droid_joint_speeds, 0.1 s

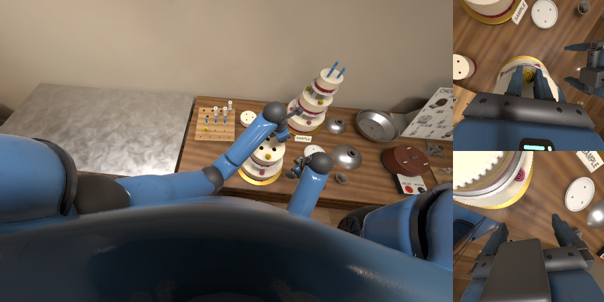R joints 17 -15 136 0 -105 -60, 356 -302 166, 24 -8 -97, 65 -73 22, 94. L joints -43 27 98 11 -101 160, 466 -206 259, 16 -41 -90, -93 -37 0, 25. Torso joints 710. Base. Camera 91 6 854, 42 5 -90, 11 -99 0

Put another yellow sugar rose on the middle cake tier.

[0.00, 0.00, 0.00, 0.00, 0.00, 0.00, 0.00, 0.00, -0.06, -0.08, 0.00, 0.13, -0.02, 0.79, 0.000, 0.000, 0.000, 0.00]
